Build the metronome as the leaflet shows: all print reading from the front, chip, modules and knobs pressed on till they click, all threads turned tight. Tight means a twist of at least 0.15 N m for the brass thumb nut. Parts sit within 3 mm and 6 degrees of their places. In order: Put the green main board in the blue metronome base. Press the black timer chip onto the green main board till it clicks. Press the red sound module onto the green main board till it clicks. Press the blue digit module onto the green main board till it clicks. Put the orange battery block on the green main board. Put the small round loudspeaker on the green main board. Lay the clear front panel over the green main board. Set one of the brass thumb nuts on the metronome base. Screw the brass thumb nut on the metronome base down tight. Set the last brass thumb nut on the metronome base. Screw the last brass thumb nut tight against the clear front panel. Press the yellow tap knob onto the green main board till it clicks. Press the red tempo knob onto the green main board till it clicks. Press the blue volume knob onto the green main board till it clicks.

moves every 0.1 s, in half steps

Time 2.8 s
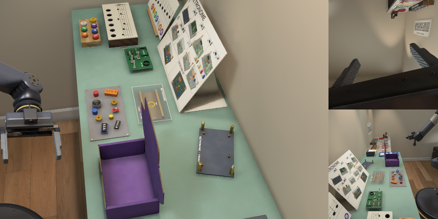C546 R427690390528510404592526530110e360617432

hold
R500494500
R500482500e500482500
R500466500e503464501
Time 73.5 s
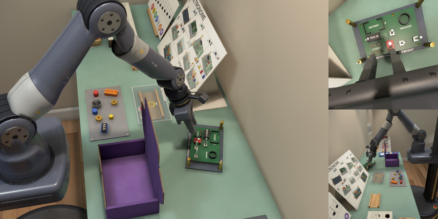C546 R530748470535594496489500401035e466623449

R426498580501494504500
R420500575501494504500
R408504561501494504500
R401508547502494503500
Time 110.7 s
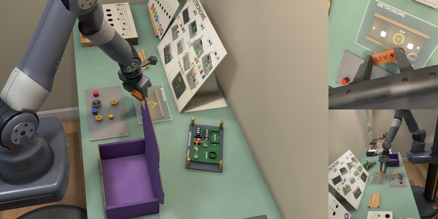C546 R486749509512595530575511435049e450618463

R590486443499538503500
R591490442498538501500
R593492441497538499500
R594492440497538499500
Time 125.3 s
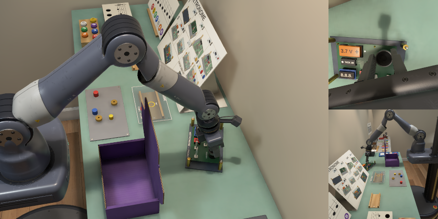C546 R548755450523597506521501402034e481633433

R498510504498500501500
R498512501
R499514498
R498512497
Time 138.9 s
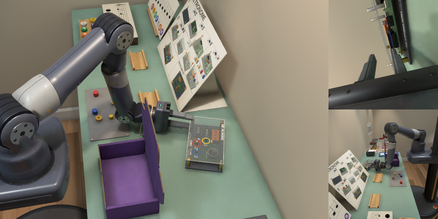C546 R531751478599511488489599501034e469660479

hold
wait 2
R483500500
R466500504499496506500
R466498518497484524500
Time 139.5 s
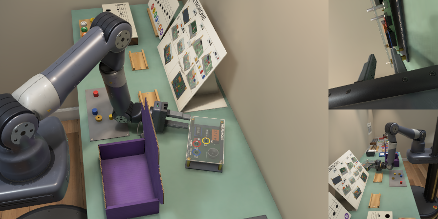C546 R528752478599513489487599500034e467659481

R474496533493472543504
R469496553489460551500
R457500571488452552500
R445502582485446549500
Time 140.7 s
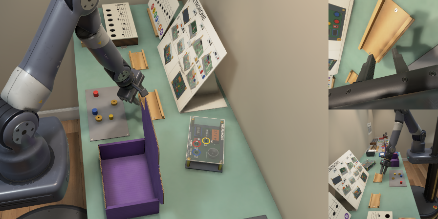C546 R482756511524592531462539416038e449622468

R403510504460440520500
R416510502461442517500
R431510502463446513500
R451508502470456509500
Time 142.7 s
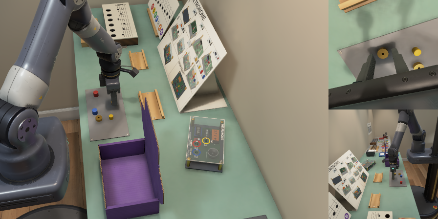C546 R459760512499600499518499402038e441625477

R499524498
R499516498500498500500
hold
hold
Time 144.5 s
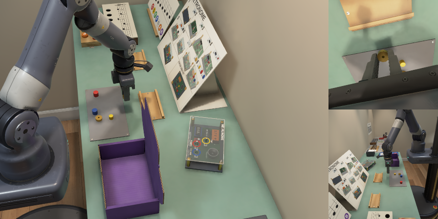C546 R473750507499600500529500404022e445621470

R590468465499490498500
R592474464499490498500
R593480462499492498500
R593484462499492498500
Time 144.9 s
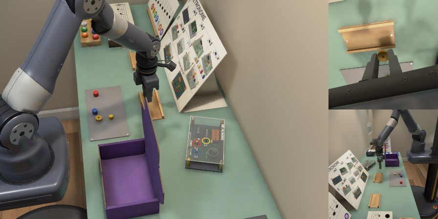C546 R494745499499600499535500406022e454621462

R593488462499492498500
R592490461500492500500
R594494460500492500500
R593498462499492498500
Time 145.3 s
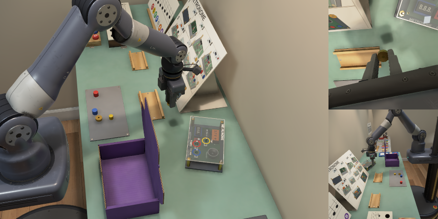C546 R514744492498600499541500409022e463625457

R590502465499490498500
R584504466499490498500
R567504473499492498500
R545504481502494499500
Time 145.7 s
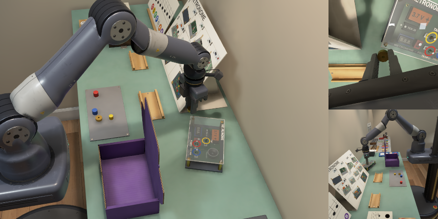C546 R531745486499600498547499412022e473633454

R522502490
hold
R499498498499500498500
hold
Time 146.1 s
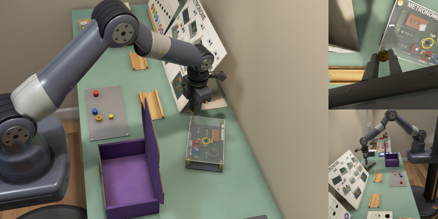C546 R532745485499600499548499412022e474634453

hold
R497510499
R497522499503500501500
R496524498
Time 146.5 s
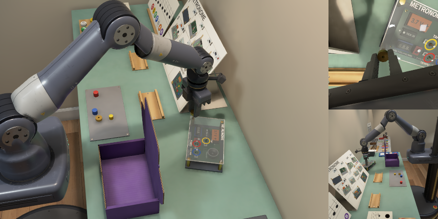C546 R532749486499600500548500412022e475635453

R498520497
R499516498
R499512498
R499506498
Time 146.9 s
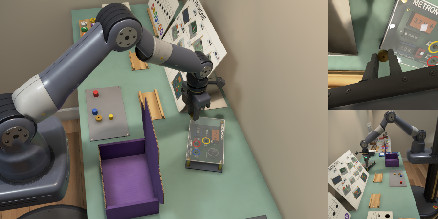C546 R532752485499600500548500412022e476638454

hold
hold
R499502498500540500500
R499502498502580499500
R499502498503596501500
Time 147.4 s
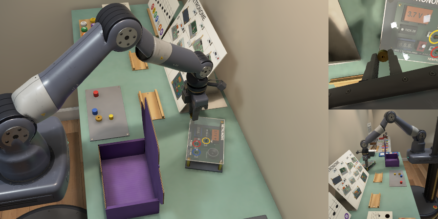C546 R532752486499600500521500402022e476638454

R499502498503598501500
R499502498503596501500
R499502498503598501500
R499502498503598501500
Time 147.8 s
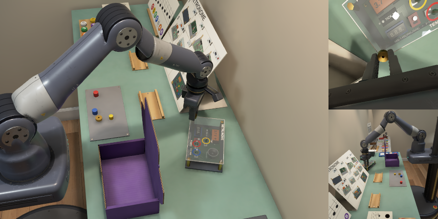C546 R532752486499600500451500413022e476638454

R499502498503598498500
R499502498503598498500
R499500498503596501500
R499500498503598501500
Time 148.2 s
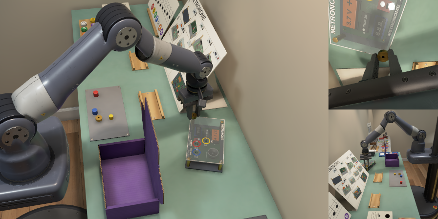C546 R532752486499600501406500466022e476637454

R499500498502592499500
R499500498502558499500
R499500498502520499500
hold
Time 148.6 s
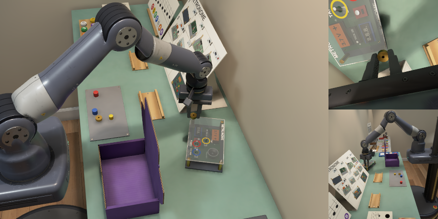C546 R532752486500600501400500510022e476637454

hold
R499500498502500499510
R499500498502500499509
R499500498
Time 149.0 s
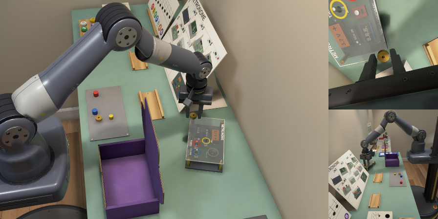C546 R532752486500600501401500510031e476637454

hold
R499498498500492500500
R499498498499456498500
R499498498499416498500
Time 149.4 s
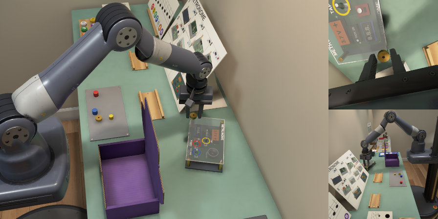C546 R532752486501600501400501496031e476637454

R496498498498398501500
R498498497498396501500
R499498498499396498500
R499498498499396498500
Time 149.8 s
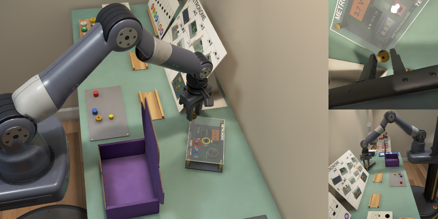C546 R532752486500600501431500428031e476638454

R497498499499396498500
R499498498498394501500
R499496498498394501500
R499498498499396498500
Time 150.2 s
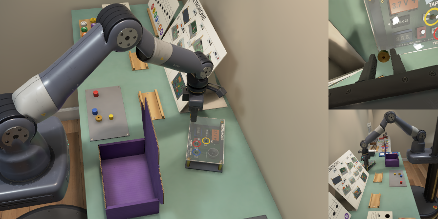C546 R532752486498600500502500400031e476638454

R498498497499396498500
R499498498497394499500
R499498498498396501500
R499498498500396500500
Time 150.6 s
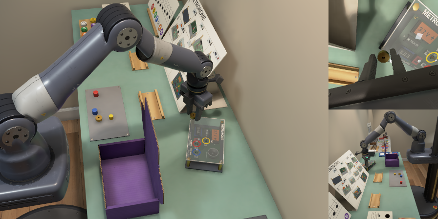C546 R532752486499600499572500431031e476638454

R499498498499396498500
R499498498499396498500
R499498498497394499500
R498496497497396499500
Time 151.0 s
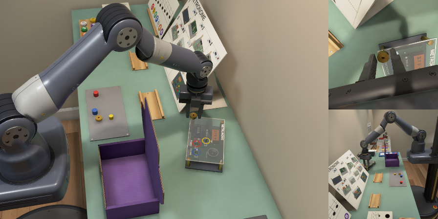C546 R532752486500600499600500501031e476638454

R499496498500394500500
R499498498500394500500
R499498498499394498500
R499498498499396498500
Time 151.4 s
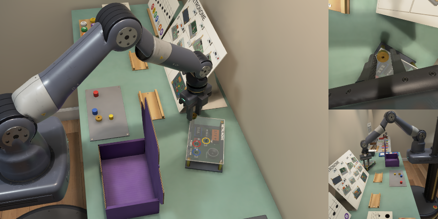C546 R532752486500600499570500572031e476638454

R499498498499394498500
R499498498497394499500
R499498498497394499500
R499498498500402500500
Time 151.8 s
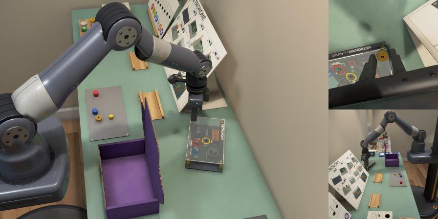C546 R533752486501600499498501600031e476637454

R499498498500438500500
hold
hold
hold
hold
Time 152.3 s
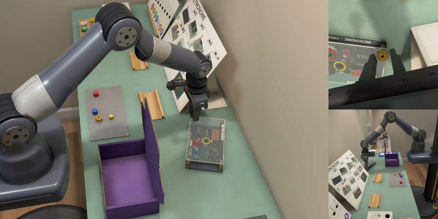C546 R533752486501600500472501596031e476637454

hold
R496498498
hold
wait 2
R498498497500500500491
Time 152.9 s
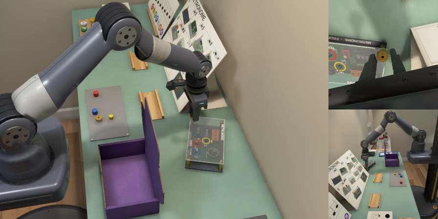C546 R532752486501600500472501596031e476637454

hold
hold
R499498498500500500491
hold
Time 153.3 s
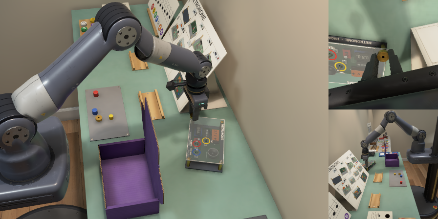C546 R532752486501600500472501596024e476637454

hold
R499498498502522499500
R499498498502564499500
R499498498503594501500
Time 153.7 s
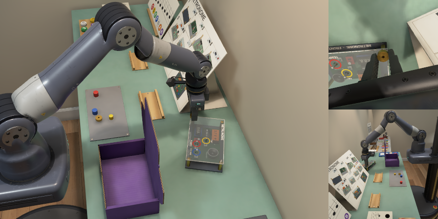C546 R532752486501600499502501600024e476637454

R499498498503604501500
R499498498503606501500
R497496499503604501500
R497496499503604501500
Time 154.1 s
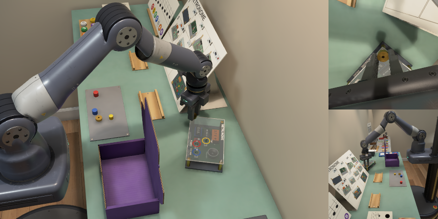C546 R532752485500600498572501569024e476638454

R497496499502604499500
R498496501503604498500
R498496501503604498500
R500496500504606499500
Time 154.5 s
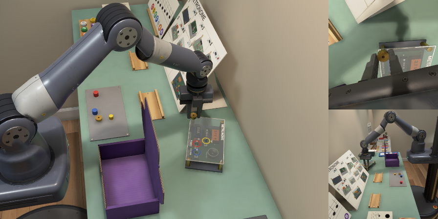C546 R532752485499600498600501498024e476638454

R500496500504604499500
R500496500502604499500
R500496500502604499500
R500496500502604499500
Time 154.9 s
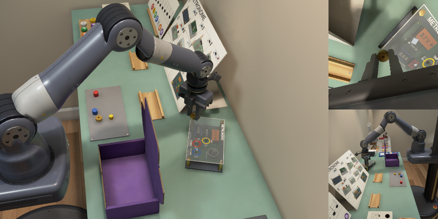C546 R532752485499600499570500428024e476638454

R500496500503604501500
R500496500504604499500
R500496500503606498500
R500496500503606498500
